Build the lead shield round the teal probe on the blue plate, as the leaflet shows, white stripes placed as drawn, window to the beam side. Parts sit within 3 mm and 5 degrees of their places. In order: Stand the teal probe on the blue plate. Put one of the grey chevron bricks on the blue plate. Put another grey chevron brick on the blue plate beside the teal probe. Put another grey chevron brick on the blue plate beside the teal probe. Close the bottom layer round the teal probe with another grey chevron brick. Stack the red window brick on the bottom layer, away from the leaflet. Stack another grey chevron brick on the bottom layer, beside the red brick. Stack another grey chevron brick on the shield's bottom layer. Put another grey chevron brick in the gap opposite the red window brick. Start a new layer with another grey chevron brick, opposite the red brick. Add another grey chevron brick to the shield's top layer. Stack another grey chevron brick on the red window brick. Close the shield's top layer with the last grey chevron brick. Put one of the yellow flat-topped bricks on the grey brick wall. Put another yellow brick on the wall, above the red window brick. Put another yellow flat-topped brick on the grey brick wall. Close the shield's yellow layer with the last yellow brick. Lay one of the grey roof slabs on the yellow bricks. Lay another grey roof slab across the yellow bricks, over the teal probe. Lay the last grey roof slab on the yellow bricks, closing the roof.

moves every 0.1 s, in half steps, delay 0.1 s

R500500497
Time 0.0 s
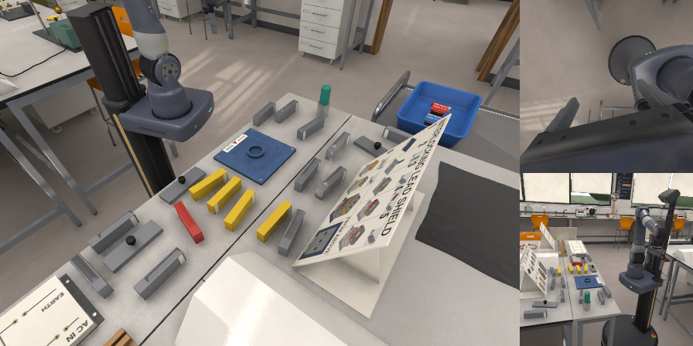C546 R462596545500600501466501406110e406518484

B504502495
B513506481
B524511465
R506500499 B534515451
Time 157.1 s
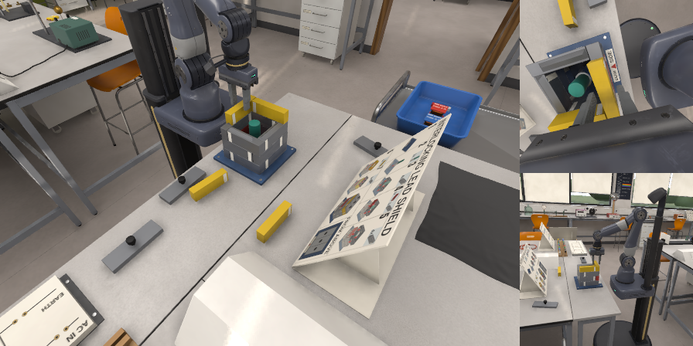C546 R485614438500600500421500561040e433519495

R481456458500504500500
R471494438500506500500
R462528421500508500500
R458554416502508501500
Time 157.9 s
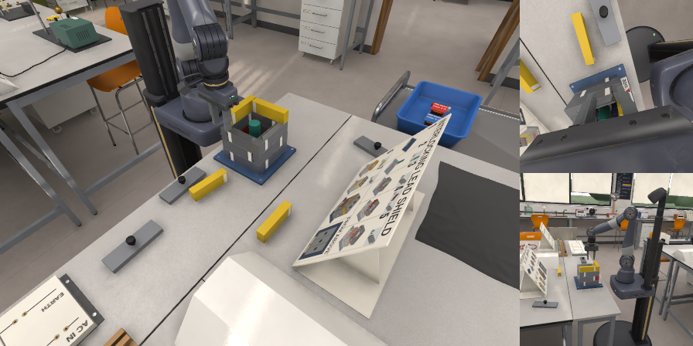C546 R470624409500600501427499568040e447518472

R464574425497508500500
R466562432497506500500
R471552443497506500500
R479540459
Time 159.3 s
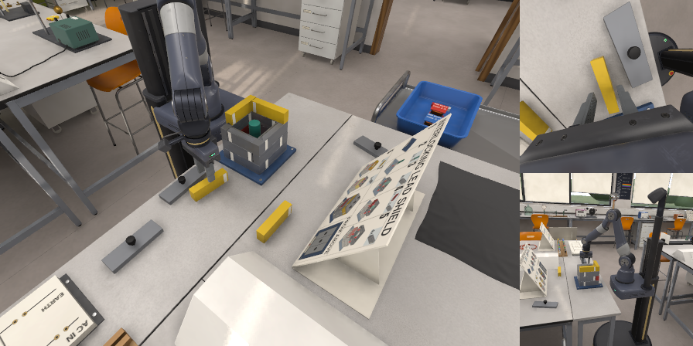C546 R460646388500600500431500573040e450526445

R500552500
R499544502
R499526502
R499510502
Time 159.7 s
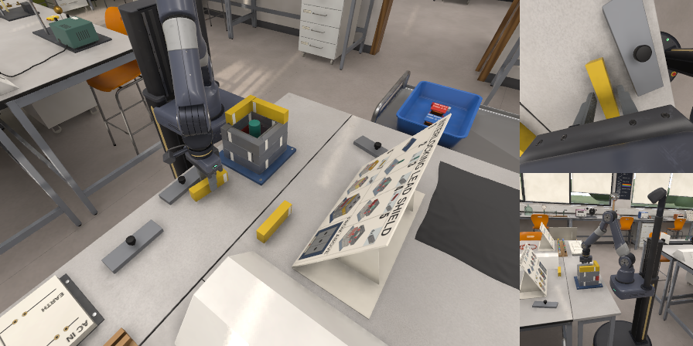C546 R460656388500600500431500573040e451530438

hold
hold
R500500500500500500460
hold
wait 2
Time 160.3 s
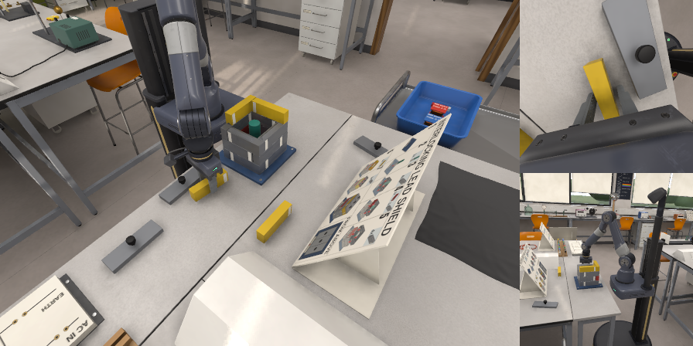C546 R460657388500600500431500573040e451530438

hold
hold
hold
hold
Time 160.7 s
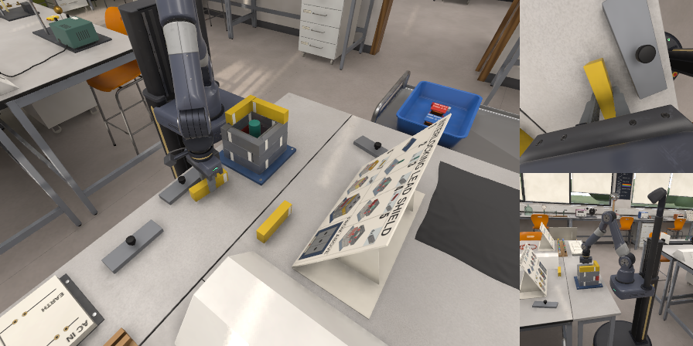C546 R460657388500600500431500573025e451530438

R500496503
R499486502
R500472503
R502442501498504499500
R505418506498510499500
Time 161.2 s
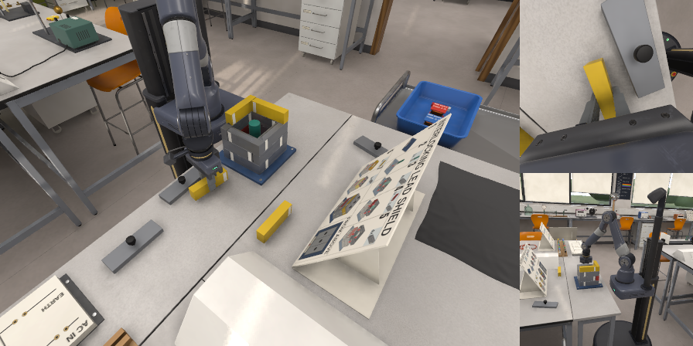C546 R460654389500600500432499573025e451528442

R514402518500526500500
R524402528500544500500
R531412538500558500500
R533422543500566500500
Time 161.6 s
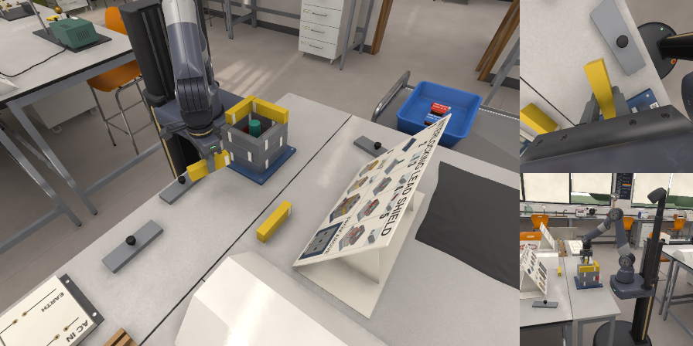C546 R464635393500600500452500588025e449521458

R535422544499566502500
R533416543497564500500
R533418543498564499500
R533426543500566500500
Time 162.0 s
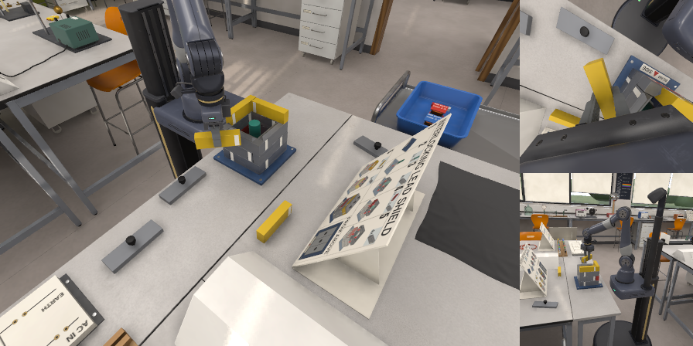C546 R472619403499600500500500600025e447518474

R534442541500566500500
R534460541498564499500
R528480536498554499500
R520494527500540500500
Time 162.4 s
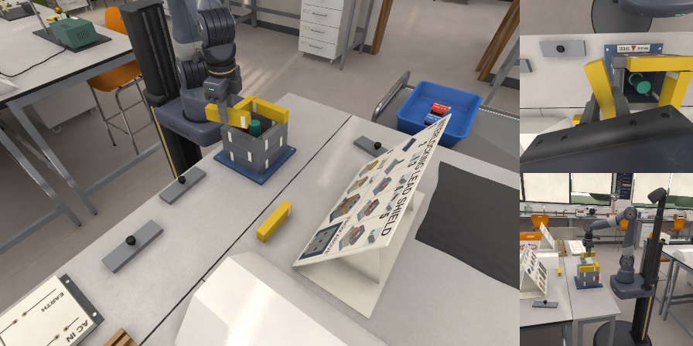C546 R479609412500600500547500588025e444518482

R514500515500524500500
R507502508500512500500
hold
hold
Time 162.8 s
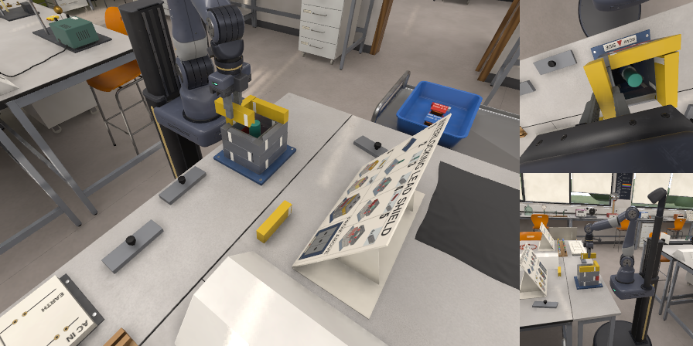C546 R482610415499600500561500579025e444518482

R498492499
hold
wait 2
R499496502
R499504502
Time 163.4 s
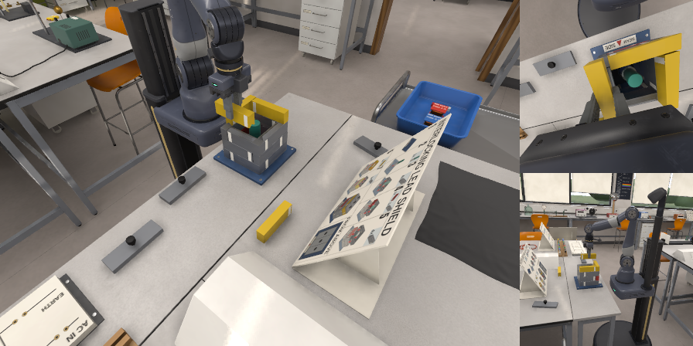C546 R482611415499600500561500579025e444518482

R499516502
R499526502
R500532503
R503528502
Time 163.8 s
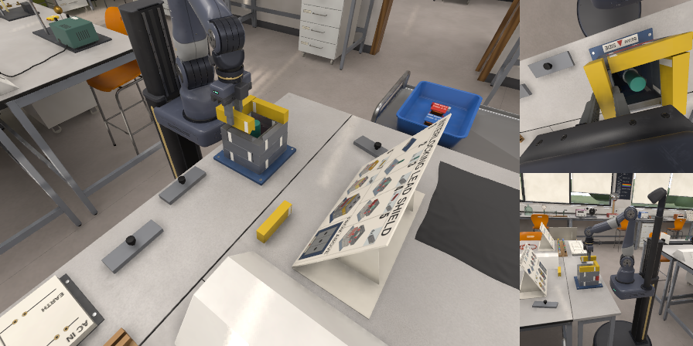C546 R482617415499600500561500579025e445518480

R503522502
R502516501
R500508503
R499500502
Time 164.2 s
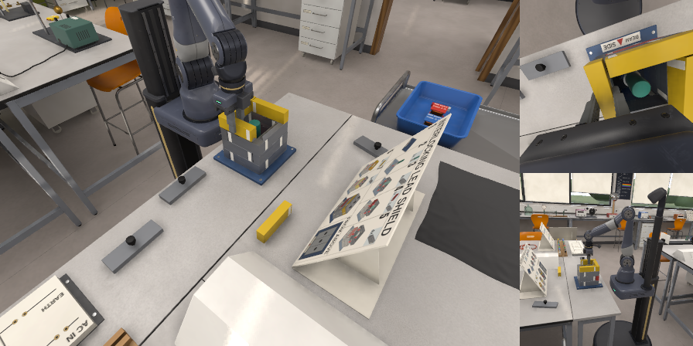C546 R483624415499600500561500579025e447518476

hold
hold
R499502502502500501515
hold
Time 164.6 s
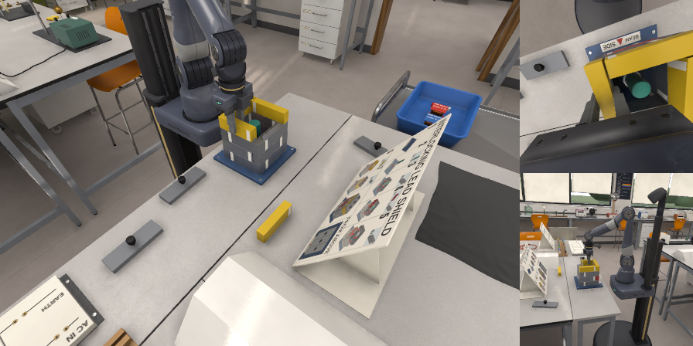C546 R483624416500600500561500579030e447518476

hold
hold
R500494500
R500480500
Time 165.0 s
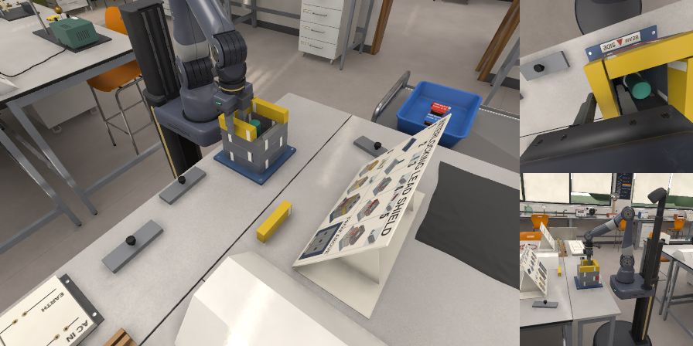C546 R483624416500600501561500579040e447518476

R498464499
R498448499
R495450484500492500500
R489466459500476500500
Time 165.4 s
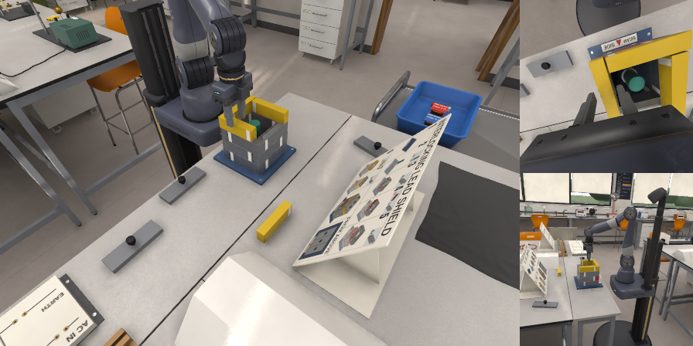C546 R482614414500600500559500581040e445518480

R485488431500462500500
R483508410502450501500
R488526403500444500500
R499538399500438500500
